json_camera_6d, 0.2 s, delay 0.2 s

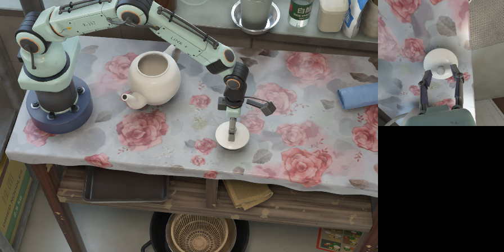R 108 3 1448, 2 57 82, -12 82 -57, 43. Camera 1259, -2 -57 -82
{"arm": {"position": [0.108, 0.003, 1.448], "rotation": [0.993, 0.084, -0.081, -0.115, 0.817, -0.566], "gripper": 0.043}}

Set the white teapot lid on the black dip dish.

{"arm": {"position": [0.108, -0.003, 1.439], "rotation": [0.993, 0.085, -0.082, -0.117, 0.817, -0.565], "gripper": 0.084}}
